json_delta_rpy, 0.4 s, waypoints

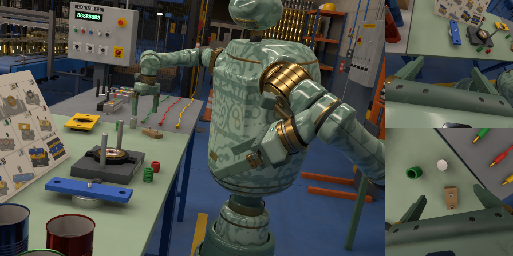R 301 -453 91, 0 0 -100, -82 -57 0, 110. L 309 461 215, 59 -55 -59, -60 -79 14, 110. Base. Camera 639 1152 470, -32 -91 -25, -95 29 13

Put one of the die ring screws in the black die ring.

{"right": {"position": {"x": -0.5, "y": 0.7, "z": -0.1}, "rotation": {"roll": -0.1, "pitch": 0.0, "yaw": 0.0}}, "left": {"position": {"x": -0.4, "y": 0.0, "z": -0.1}}, "base": {"forward": 15.4, "left": 83.2, "turn_left": -6.0}}
